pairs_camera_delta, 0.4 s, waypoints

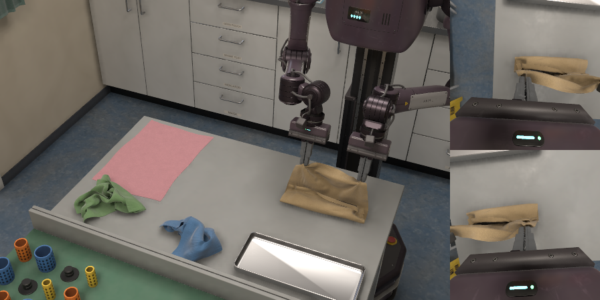R 237 31 1733, -10 91 40, -91 -24 33, 2. L 394 76 1678, -11 91 40, -91 -25 33, 2. Base. Camera 2069, -1 -78 -62

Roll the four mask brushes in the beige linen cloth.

R: position x=-5 y=+3 z=-12 rotation rx=+0.6 ry=+0.1 rz=-0.2 grip=-2 | L: position x=-5 y=+2 z=-12 rotation rx=+0.5 ry=+0.2 rz=-0.2 grip=-2 | base forward=+0 left=+0 turn_left=+0.0
